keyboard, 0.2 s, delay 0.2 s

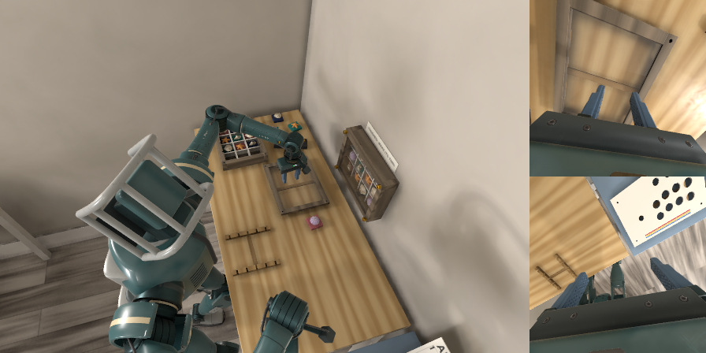R 47 859 192, 0 100 0, -4 0 -100, 110. L 109 1093 859, 0 100 -1, -93 0 -36, 45. Base. Camera 1180, 0 78 62, 100 0 0

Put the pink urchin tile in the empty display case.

L> d24 r1 s42 e12
